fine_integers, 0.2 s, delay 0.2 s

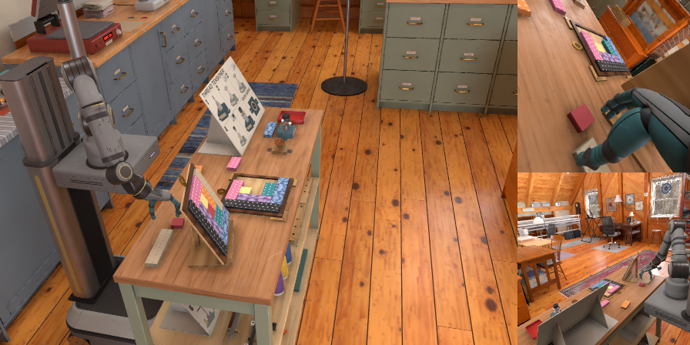R 354 -189 845, 0 0 -100, 89 45 0, 64, tips 13 1 105, 18 78 105, 3 77 105. Base. Camera 982 -1286 1796, -23 80 -55, 97 24 -5
35419,-18882,84530,16479,26740,24,6351,1297,132,10477,1763,7757,10509,319,7729,10522,0,0,0

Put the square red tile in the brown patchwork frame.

37766,-16406,82487,19587,24559,19,6403,1302,131,10474,1758,7811,10591,320,7749,10523,-1,0,0
